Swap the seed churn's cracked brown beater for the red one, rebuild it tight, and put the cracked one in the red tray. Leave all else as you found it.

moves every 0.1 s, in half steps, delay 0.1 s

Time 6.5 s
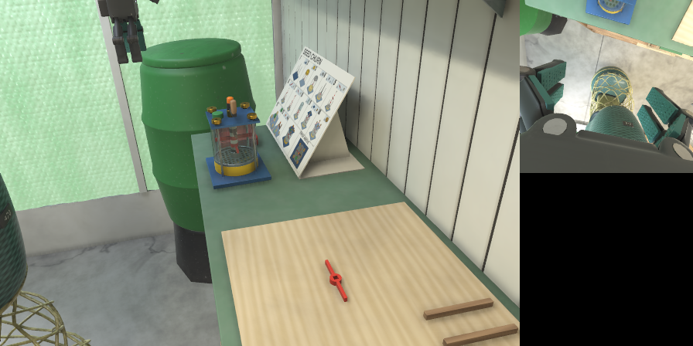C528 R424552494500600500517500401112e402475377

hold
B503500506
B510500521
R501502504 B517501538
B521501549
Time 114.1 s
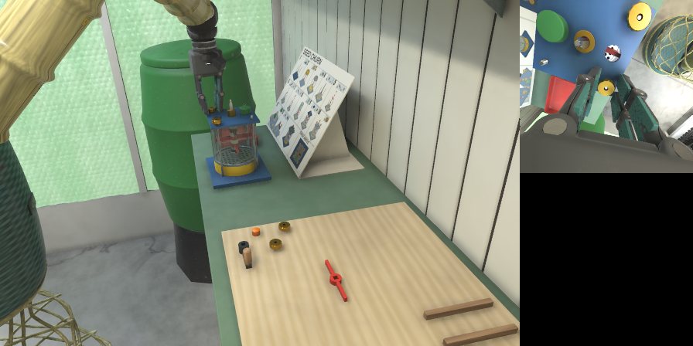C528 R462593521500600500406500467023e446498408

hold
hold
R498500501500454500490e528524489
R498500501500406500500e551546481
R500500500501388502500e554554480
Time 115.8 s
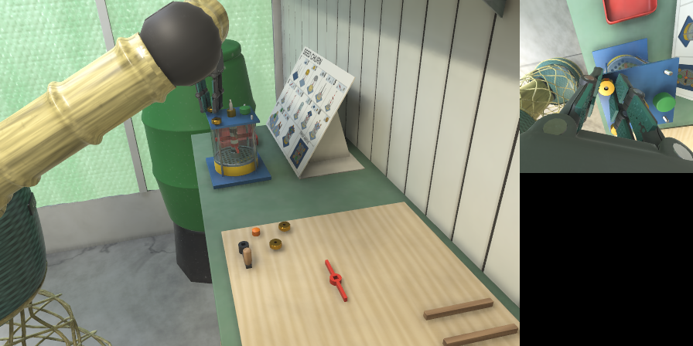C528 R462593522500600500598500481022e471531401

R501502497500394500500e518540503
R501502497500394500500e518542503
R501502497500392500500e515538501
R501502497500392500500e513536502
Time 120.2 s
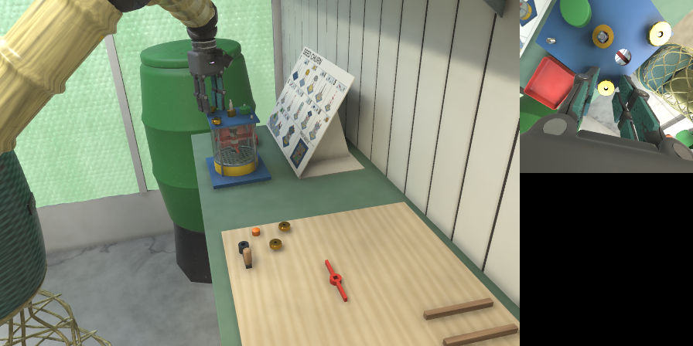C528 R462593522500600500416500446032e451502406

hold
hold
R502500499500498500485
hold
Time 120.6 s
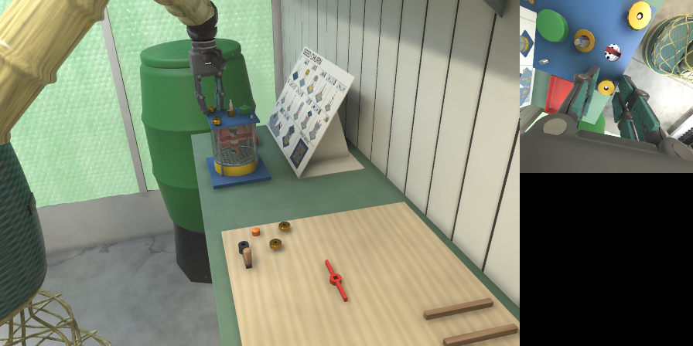C528 R462593521500600500406500467032e447499407

hold
hold
hold
hold
R500500500502454499490e525524487
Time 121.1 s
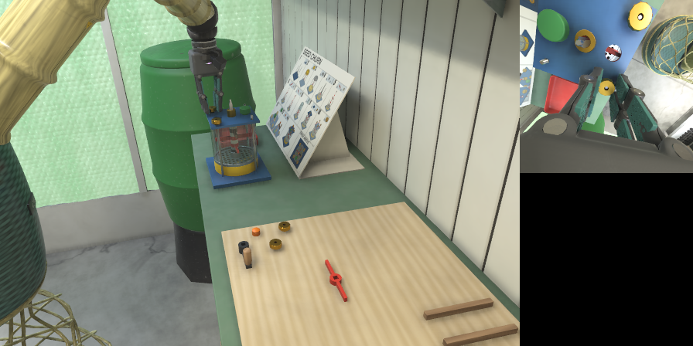C528 R462593521500600500406500466023e448499407

R500500500502408499500e548544480
R500500500500390500500e553554481
R500500500500388500500
R500500500500386500500e546554485
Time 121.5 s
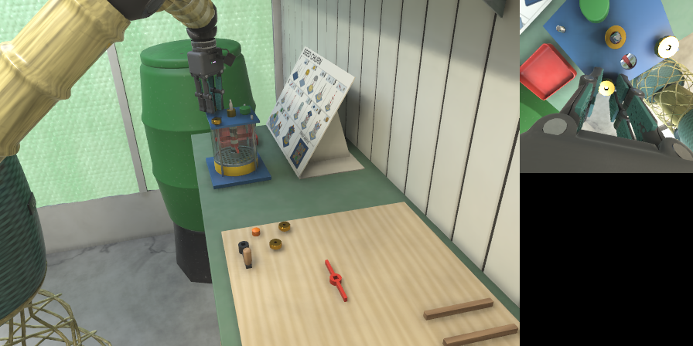C528 R462593522500600500444500417022e455506405

R500500500500386500500e544556487
R500500500501388502500e539554491
R500500500500390500500e535552492
R500500500500390500500
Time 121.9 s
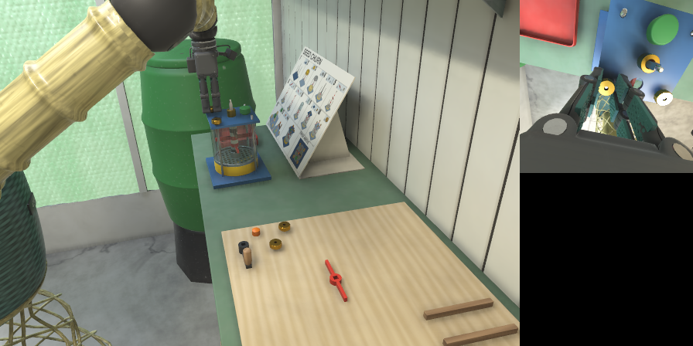C528 R462593522500600500535500406022e465520402

R499500498500392500500e528546495
R499500498500394500500e527548498
R499500498500394500500
R499500498500392500500e521542499
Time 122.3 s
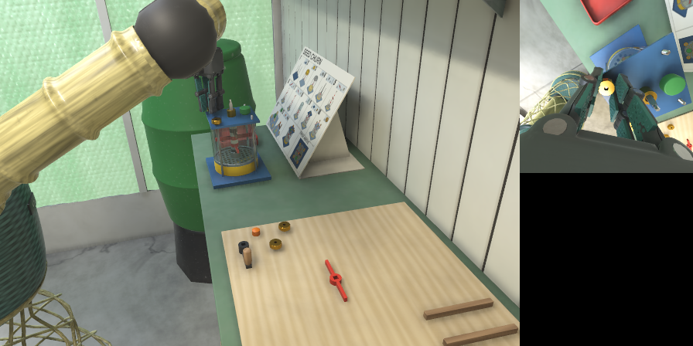C528 R462593522500600500587500451022e470527401

R499500498500392500500e522544501
R501500497500394500500e520542502
R501500497500394500500e516538503
R501500497500394500500e514536504
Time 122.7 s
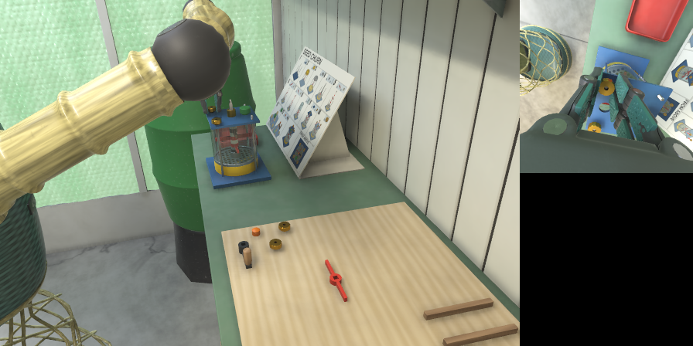C528 R462593522500600500596500528022e474536401

R501500497500392500500e514536504
R501500497500392500500e512534504
R501500497500394500500e511532503
R501500497500394500500e510532505
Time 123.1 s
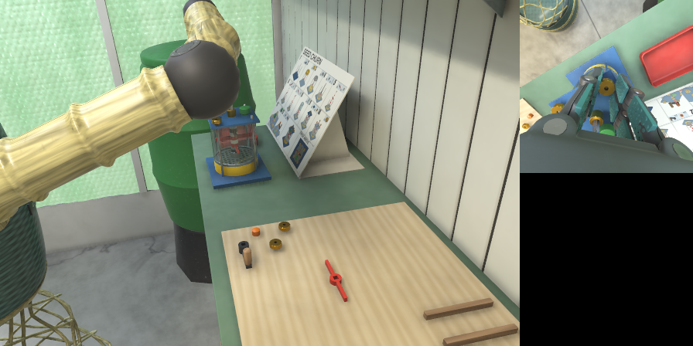C528 R462593522500600500538500593022e477545402

R501500497500394500500e509530503
R501500497500394500500e508530506
R501500497500392500500e508528504
R501500497500392500500e508528504
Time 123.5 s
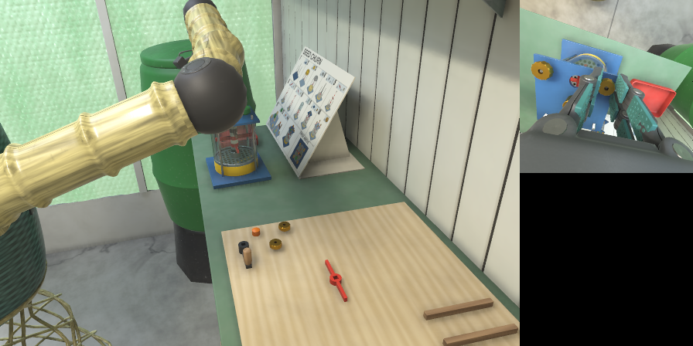C528 R462593522500600500470500595022e479550403

R501500497502394499500e507526502
R501500497502404499510e505522503
R501500497500442500500
R500500500500480500500
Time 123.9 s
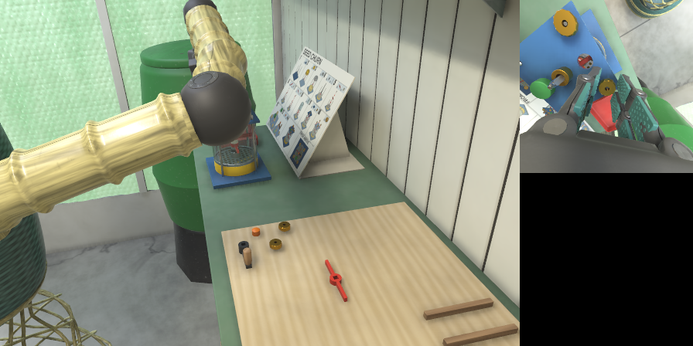C528 R462593521500600500414500551032e480556404

hold
R496500501500510500500
R498500501500548500500e499492496
R500500500500586500500e497484497
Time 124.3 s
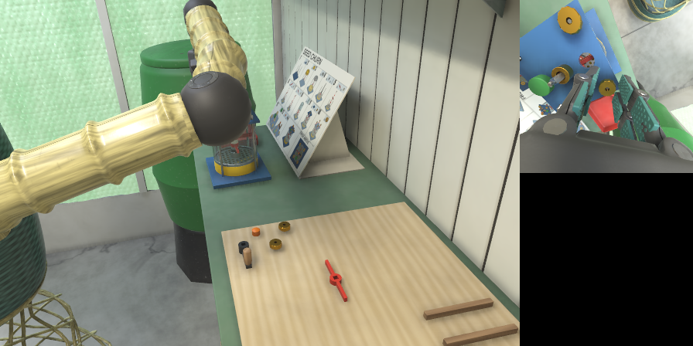C528 R462593521500600500416500554032e480556404

R500500500500604500500e494476496
R498500501500608500500e494472494
R498498501500608500500e492472496
R500498500500606500500e492470494
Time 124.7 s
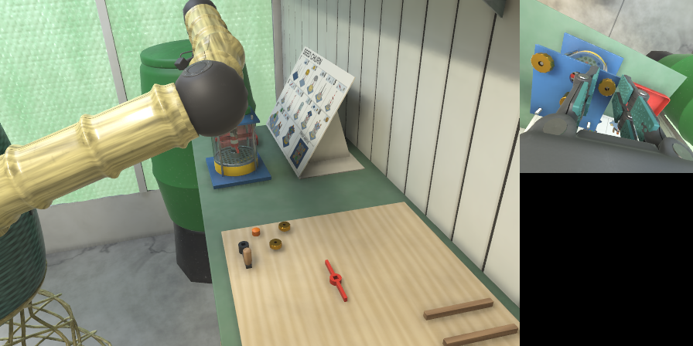C528 R462593522500600500477500597032e479551403

R500500500500606500500e492472494
R500498500500606500500
R500498500500606500500e490468495
R500498500500606500500
